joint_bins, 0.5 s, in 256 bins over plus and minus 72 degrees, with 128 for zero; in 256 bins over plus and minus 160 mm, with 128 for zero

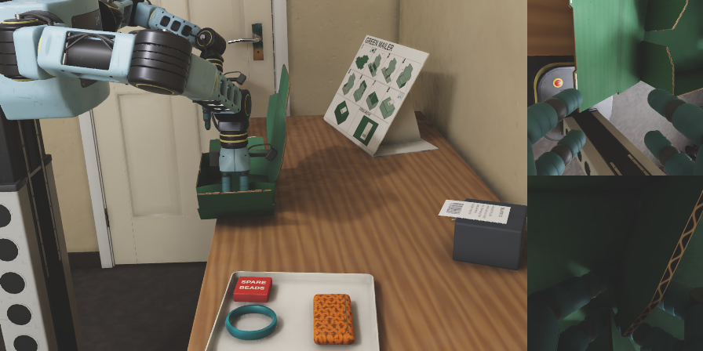R joints 89 26 -116 101 -97 69 -17, 410 -89 17, -2 -8 -100, 7 -99 8, 0, tips 19 -4 129, 19 11 125, -19 6 125, -19 -10 129. L joints 57 96 -76 129 -68 56 -64, 332 252 119, 4 -54 -84, 7 -84 54, 47, tips 19 32 131, 19 -32 131, -19 -32 131, -19 32 131. Torso joints 721. Base. Camera 530 -1318 534, -4 94 -34, 100 3 -5

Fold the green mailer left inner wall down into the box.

128 128 128 128 128 128 128 0 128 128 128 128 128 128 128 128 128 128 128 128 117 119 107 96 165 118 68 108 128 128 128 128 128 128 128 128 128 128 128 128 128 128 128 128
